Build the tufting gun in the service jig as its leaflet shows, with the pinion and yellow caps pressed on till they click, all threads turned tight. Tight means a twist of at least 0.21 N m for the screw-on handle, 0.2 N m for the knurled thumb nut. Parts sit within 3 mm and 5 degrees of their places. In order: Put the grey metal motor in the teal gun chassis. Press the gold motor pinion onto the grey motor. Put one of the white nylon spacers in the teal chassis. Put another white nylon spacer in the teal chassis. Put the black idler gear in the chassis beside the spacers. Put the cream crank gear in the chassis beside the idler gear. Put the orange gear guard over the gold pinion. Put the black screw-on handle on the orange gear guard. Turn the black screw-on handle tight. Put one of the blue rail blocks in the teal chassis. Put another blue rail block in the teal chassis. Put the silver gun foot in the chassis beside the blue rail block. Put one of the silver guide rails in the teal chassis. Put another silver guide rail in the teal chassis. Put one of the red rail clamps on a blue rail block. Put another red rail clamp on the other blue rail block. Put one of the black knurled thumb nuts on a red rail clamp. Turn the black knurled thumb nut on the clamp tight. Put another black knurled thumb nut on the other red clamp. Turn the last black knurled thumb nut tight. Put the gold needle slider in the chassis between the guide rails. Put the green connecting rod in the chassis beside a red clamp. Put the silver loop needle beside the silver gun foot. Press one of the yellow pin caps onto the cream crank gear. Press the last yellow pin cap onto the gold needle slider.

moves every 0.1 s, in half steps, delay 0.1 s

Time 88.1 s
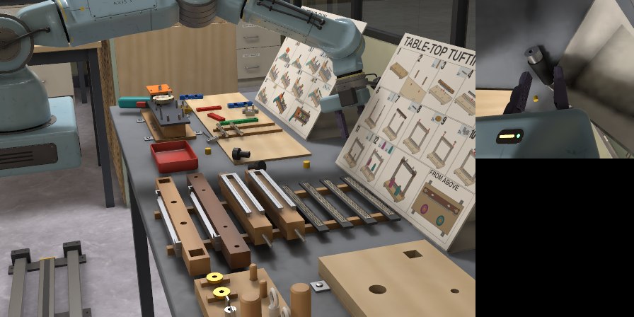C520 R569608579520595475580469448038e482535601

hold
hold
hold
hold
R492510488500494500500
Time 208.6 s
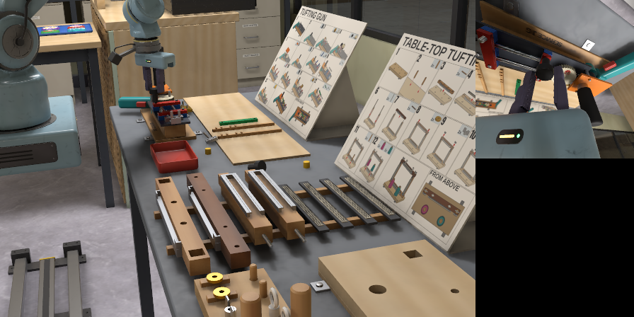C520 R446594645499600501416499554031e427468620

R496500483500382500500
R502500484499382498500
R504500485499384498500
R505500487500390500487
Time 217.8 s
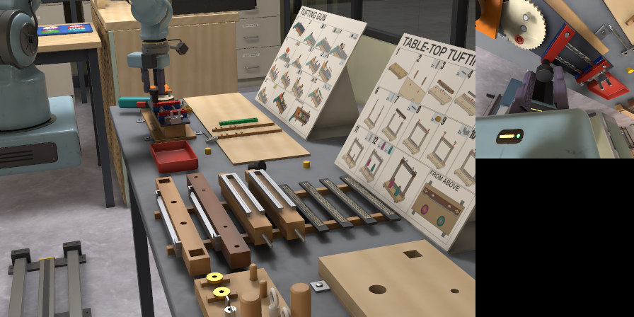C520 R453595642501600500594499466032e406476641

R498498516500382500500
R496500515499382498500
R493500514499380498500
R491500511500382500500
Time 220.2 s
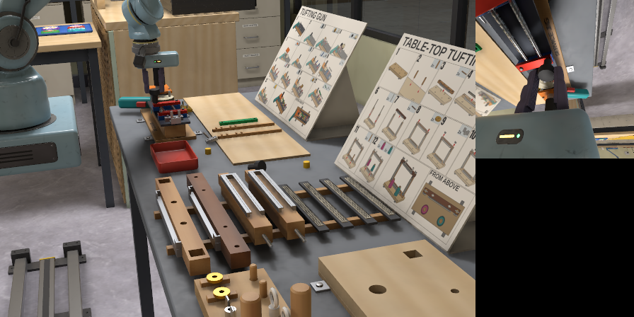C520 R446595643499600500400499494025e433468614

R506500515501622502500
R507500514501622502500
R511500512501620502500
R512500511501620502500
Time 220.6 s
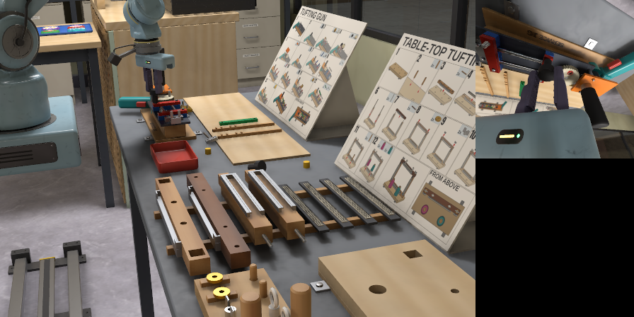C520 R447595645500600500433500574024e427469620

R514500507503622501500
R515500504503622501500
R516502502503622501500
R515502497503622501500
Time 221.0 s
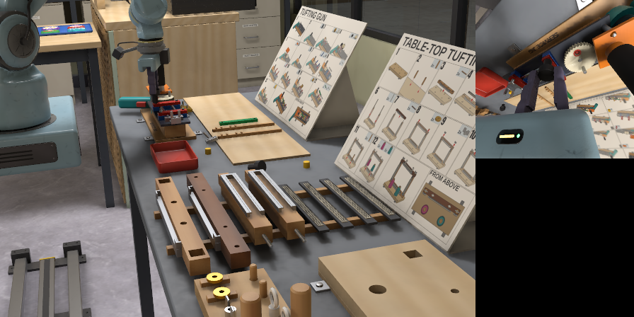C520 R449595646500600500517500599024e422470626

R515502494502620499500
R513502491500620500500
R509502489500620500500
R505502487500620500500
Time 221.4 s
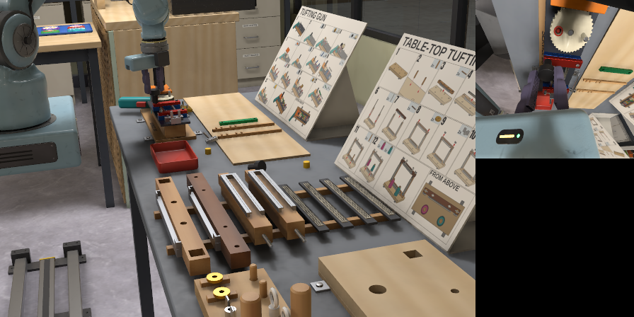C520 R451595645500600500587499548024e416472632

R503502486500622500500
R500502486500622500500
R495502486500622500500
R494502487501622502500
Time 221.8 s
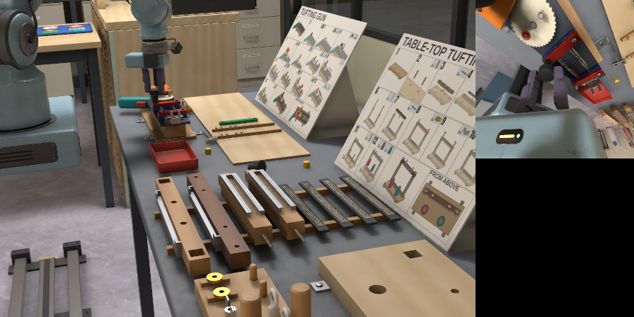C520 R452595642501600500592499462024e408475639

R490502490501612502500e456532542
R493502493500570500500e469524529
R496502498500526500500
hold
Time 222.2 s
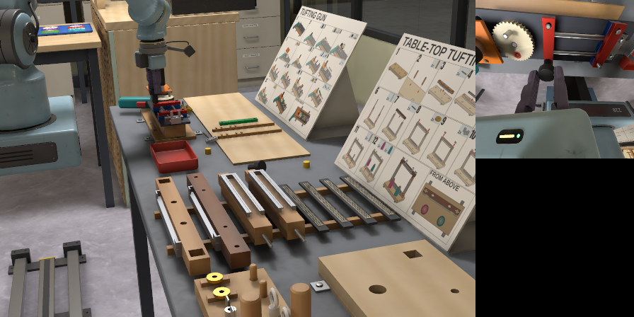C520 R451595641501600499551499414024e400480646

hold
R499502496500502500510
R502502496500494500507
R504502499500454500500
R510500508500412500500
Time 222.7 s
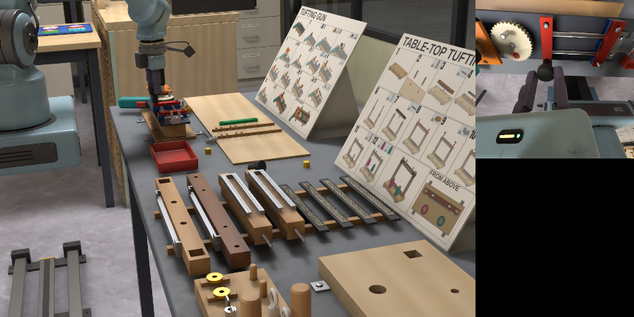C520 R451595640501600499552499414031e400480646

R510500510500394500500
R506500513500392500500
R505498514499390498500
R503498515499390498500
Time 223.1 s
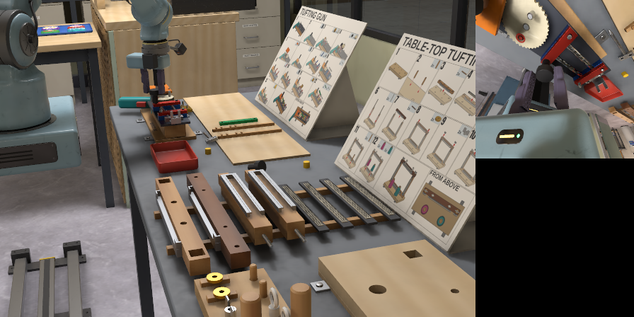C520 R452596642501600500596499471031e408476640

R497500514500392500500
R495500513500390500500
R493498512500390500500
R491500511500392500500
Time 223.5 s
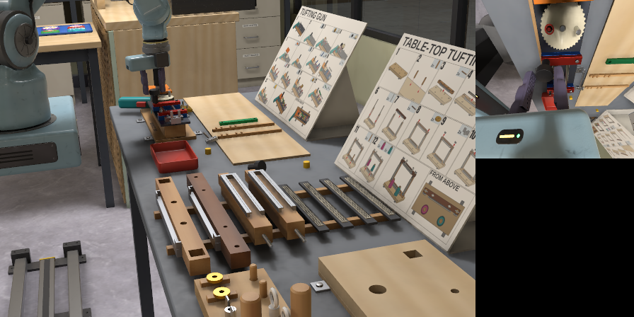C520 R452595645501600501585499552031e415472633

R488500508499392498500
R486500505499392498500
R485500503500392500500
R486500500500392500500
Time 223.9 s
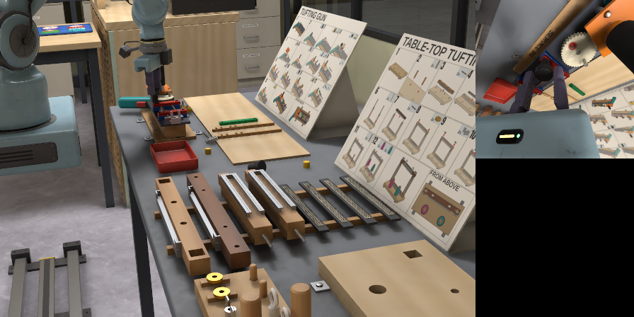C520 R450595647501600501519499598031e420470627

R485500496499392498500
R486500493499392498500
R490500492500392500500
R492500488500390500500
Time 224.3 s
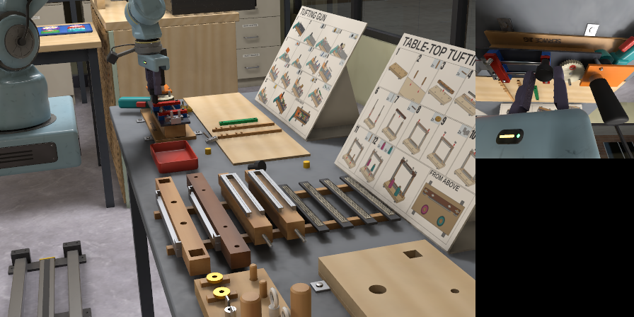C520 R447595646500600501440499580031e425469622

R493500486499392498500
R495500486499392498500
R500500486500392500500
R503500483500392500500
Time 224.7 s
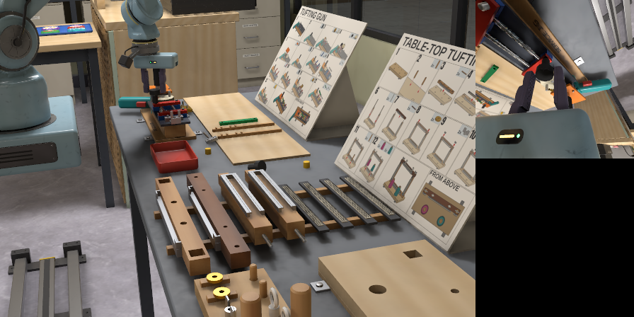C520 R445595644499600500400499509031e431468617

R505500487500392500500
R507500488499392498500
R511500488499392498500
R512500492500400500486
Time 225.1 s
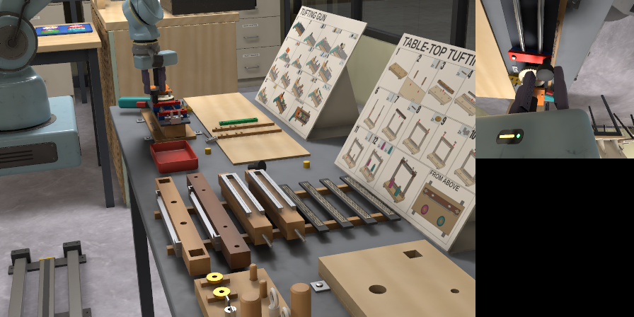C520 R446595641499600499426499433031e437469611

R511500498500436500500
R504500502
hold
R498500501
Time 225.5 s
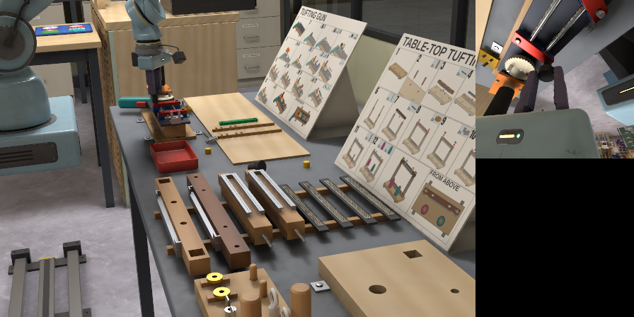C520 R448595640500600499467499406025e441470607

hold
hold
R497500499500500500490
hold
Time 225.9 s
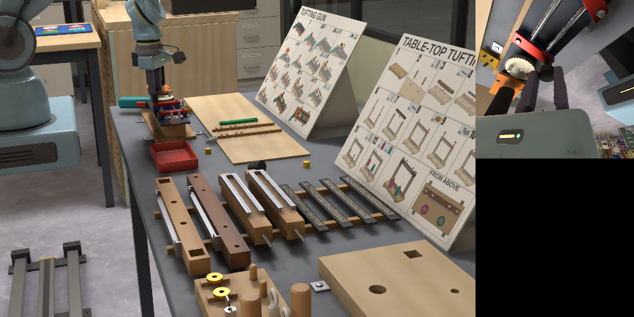C520 R448595640500600499466499406024e441470607

hold
R492500503501548502500
R489500505501594502500
R490500510501610502500
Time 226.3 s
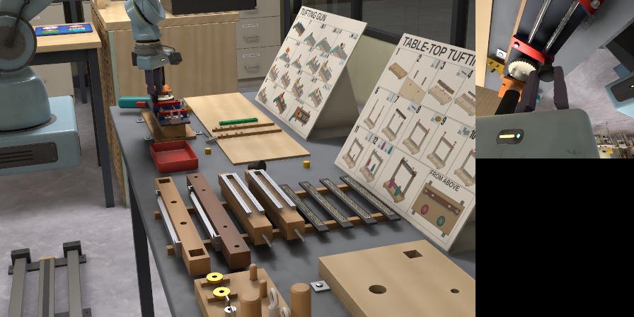C520 R447595640500600499445499416024e440470608

R491500511501610502500
R493500514501614502500
R496500515501614502500
R498500516501610502500
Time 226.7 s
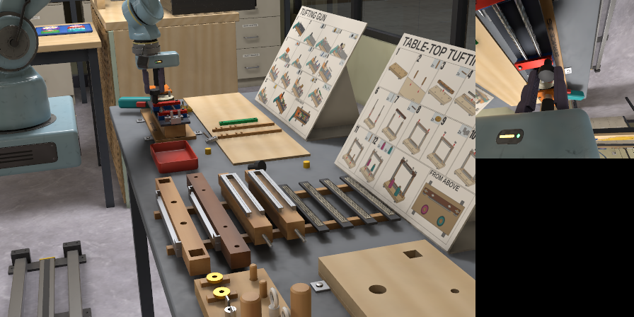C520 R446595642499600500401499484024e434469614

R501500516501612502500
R506500515501612502500
R508500516501610502500
R512500514503612501500
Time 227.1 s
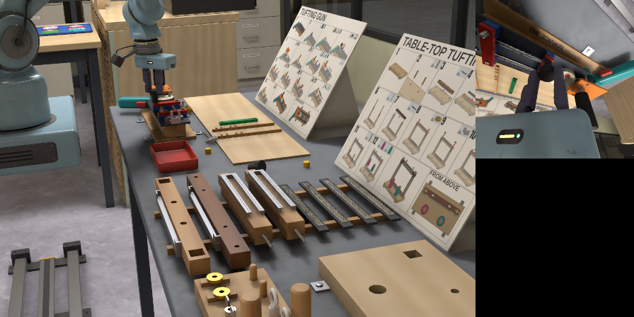C520 R446595645499600500421500562024e428469619

R512502511503612501500
R516502509503612501500
R516502506503612501500
R516502502503612501500
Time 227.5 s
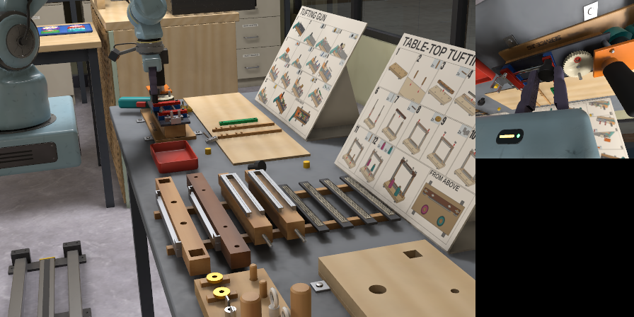C520 R448595646499600500493500600024e423469625

R516502499502612499500
R515502494502612499500e471510529
R514502493502612499500
R512502489502612499500
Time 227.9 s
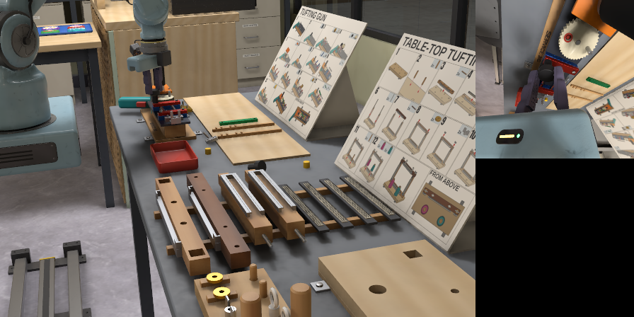C520 R451595646500600500569500572024e418471630

R509502489501612497500
R505502487499612498500
R503502486500614500500
R500502486500612500500
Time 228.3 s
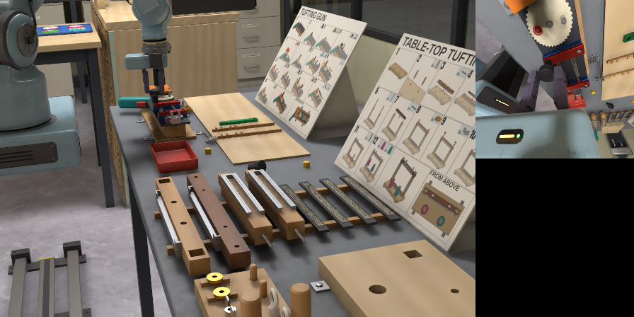C520 R452595644500600500600500497024e411474637

R495502486500612500500
R494502487500614500500
R490502490498606501500
R494502495498566501500
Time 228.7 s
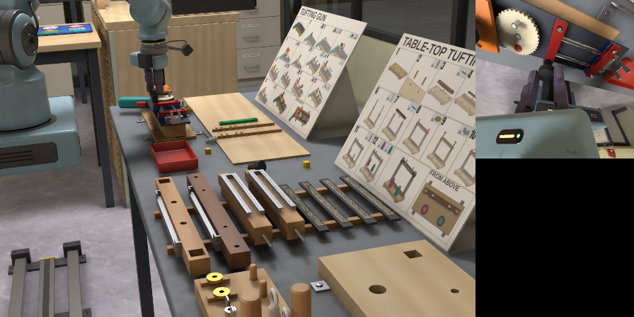C520 R451595641500600500567499425025e403478644

R496502498500528500500
hold
hold
R500500500500500500500
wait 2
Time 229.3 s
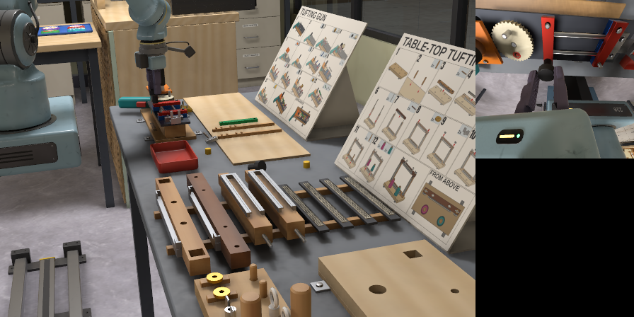C520 R451595641500600499551499414024e400480646

hold
R500500500500500500510
R500500500500500500507
hold
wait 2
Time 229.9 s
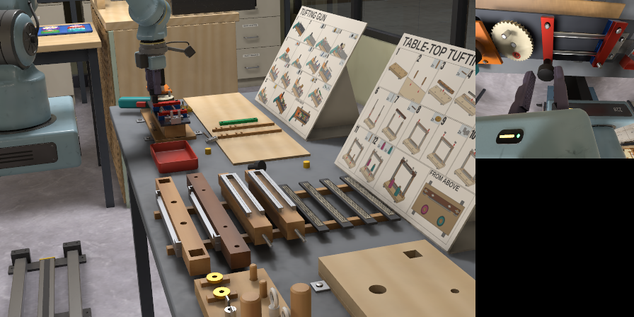C520 R451595641500600499551499414032e400481646

R500486500500502500500
R501470497
R508468487500484500503
R516478474500462500500
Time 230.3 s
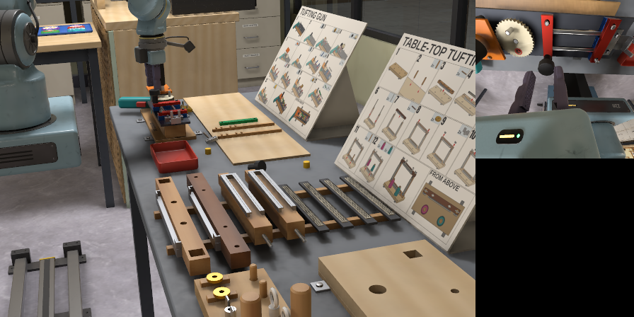C520 R451591640500600499552499415032e398479645

R526492463498442501500
R531502457498430501500
R533508453497424499500
R534508450497422499500
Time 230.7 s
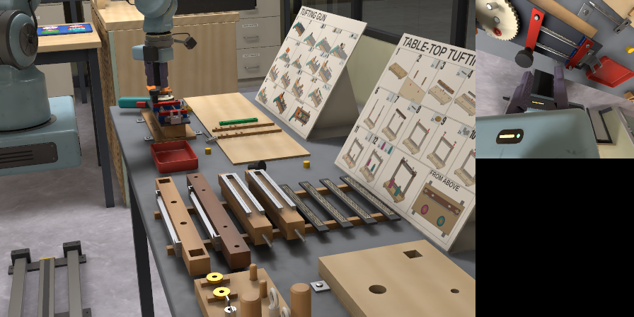C520 R457590632500600499584499446035e407473637

R532508451498422501500
R533508453498422501500
R532508454497424499500
R533508453497424499500
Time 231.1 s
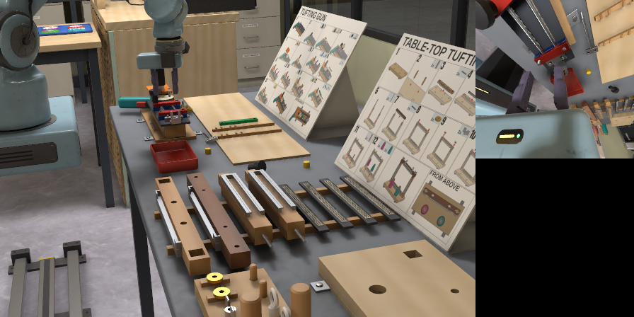C520 R464592622501600497600499503035e421470627

R532510451497424499500
R532510451499424498500
R532508454499424498500
R533508453498422497500
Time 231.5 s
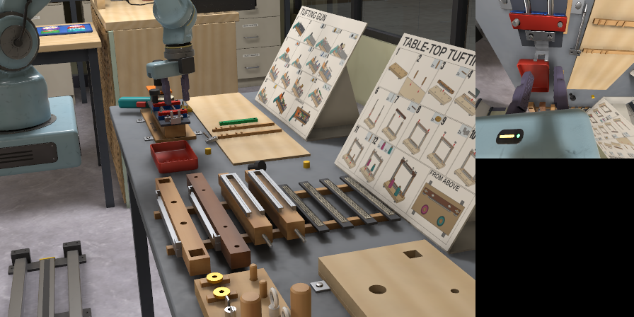C520 R471594611503600498582499557035e433469615

R533508453498422497500
R533508453497424499500
R532508454497424499500
R533508453498422497500
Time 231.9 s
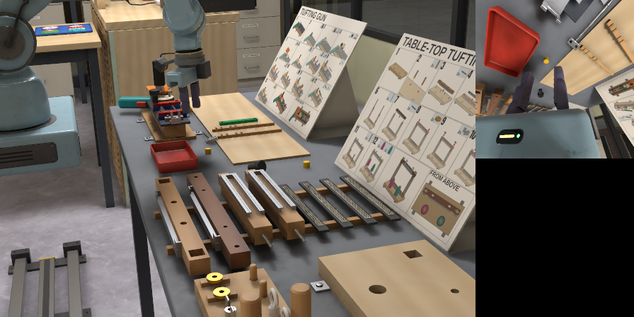C520 R478596601505600499536499593035e443469602

R532508451501424497500
R532508454501424497500
R532510454501424497500
R532510454499424498500
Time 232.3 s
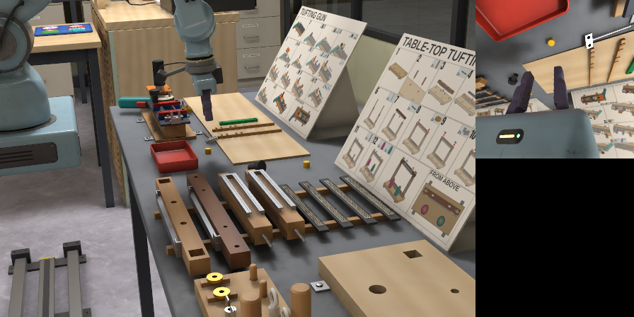C520 R485598591506600503478499597035e451471586

R531508453499424498500
R531508453501424497500
R532508451501422497500
R532508454502424499500
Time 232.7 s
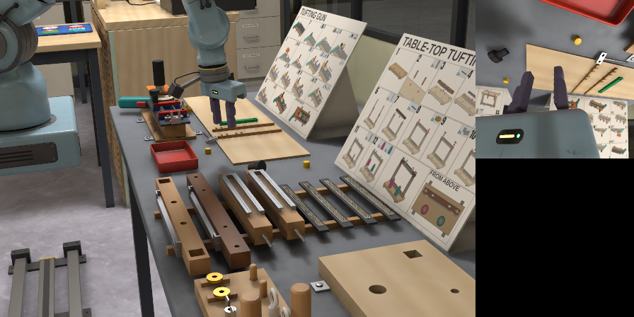C520 R492600581505600506428499569035e456474569

R531508453502424499500
R531510453502424499500
R529510454502424499500
R529508454502424499500
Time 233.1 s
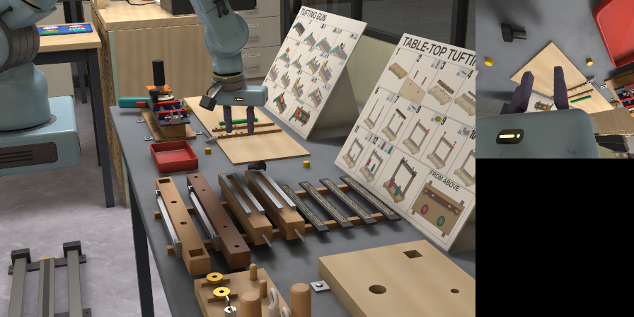C520 R499602571500600510401499517035e459480552

R531508453502422499500
R531510453500422500500
R529510454501426502500
R529508454501428502500
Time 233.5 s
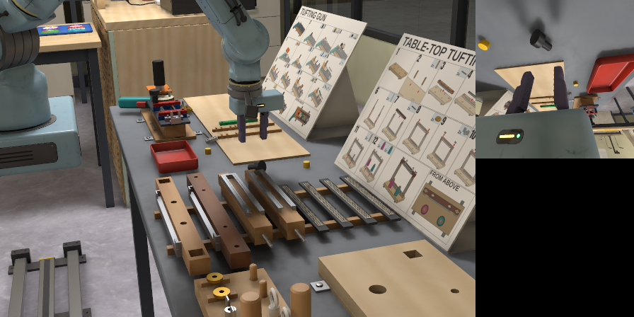C520 R506604561495599509408499460035e461488537

R523512460500438500500
R516516474500456500500
R510518486501474502500
R504518492
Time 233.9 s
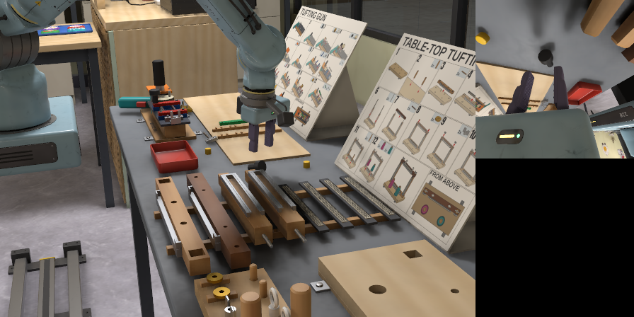C520 R510606554491599507432499427035e462496529

R501512497
hold
hold
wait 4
R497518507502498499500
